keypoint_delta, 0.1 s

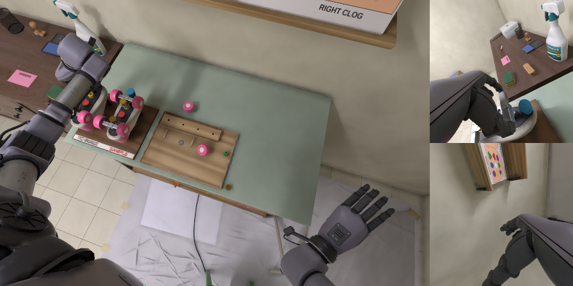R 369 570 44, 82 44 37, 18 -80 57, 96, tips 15 -12 123, 26 105 124, 5 106 125, -16 106 122, -40 102 103. L -501 668 513, 1 100 3, 98 0 -20, 40, tips 16 -9 125, 24 -83 125, 5 -45 62, -12 -43 56, -28 -40 50. Base. Head 33 69. Camera 869, 0 93 36, 100 0 0

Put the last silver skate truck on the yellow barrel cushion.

R500500500t500500500m500500500r500500500 L500506497485500506515500503t503475497i498524496m500501501r500500500l500500500 B500500500 E499500
